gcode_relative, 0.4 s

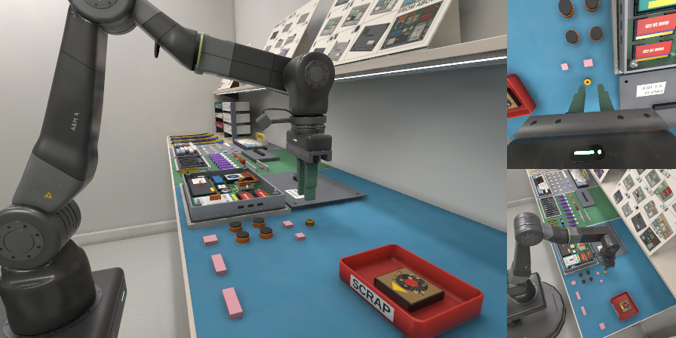R 572 -96 70, 0 1 -100, 5 100 1, 23. Base. Camera 321 -582 256, 27 93 -24, 96 -29 -3

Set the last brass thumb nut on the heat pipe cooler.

G91 G1 X1.9 Y-7.7 Z-28.4 A0.3 B0.2 C20.8 S23.1
